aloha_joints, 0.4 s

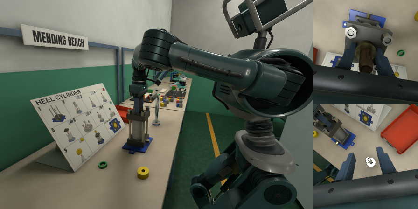R joints 103 74 -85 119 -79 64 1, 460 -233 315, 45 45 -77, 71 -70 0, 46. L joints 104 15 -105 83 -75 81 -116, 489 31 192, -1 1 -100, 1 100 1, 41. Torso joints 402. Base. Camera 255 674 430, 22 -93 -30, -97 -24 5
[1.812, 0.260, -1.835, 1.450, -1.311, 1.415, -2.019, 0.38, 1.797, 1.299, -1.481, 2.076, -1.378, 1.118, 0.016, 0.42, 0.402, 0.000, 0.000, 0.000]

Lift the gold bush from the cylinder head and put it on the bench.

[1.917, 0.255, -1.781, 1.406, -1.223, 1.520, -2.050, 0.29, 1.795, 1.299, -1.482, 2.077, -1.380, 1.116, 0.017, 0.42, 0.403, 0.000, 0.000, 0.000]
